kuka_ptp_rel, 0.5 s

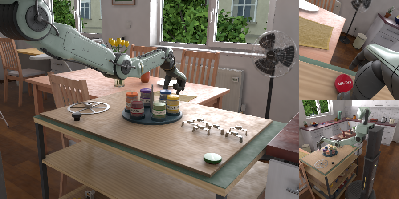R joints -7 59 39 0 -60 20, 916 137 59, 3 20 -98, 99 -15 0, 48, tips 19 10 149, 20 101 150, 8 53 90, -13 48 79. Torso joints 591. Base. Camera -305 -811 457, 71 65 -27, 67 -74 1

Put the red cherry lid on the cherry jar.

PTP_REL {A1 -0.05, A2 -0.12, A3 -3.81, A4 -0.05, A5 3.95, A6 0.08}
GRIP(39.8)
SET_thumb({thumb_x 0.0, thumb_y 5.4, thumb_z 0.0})
SET_index({index_x 0.0, index_y -5.2, index_z 0.0})
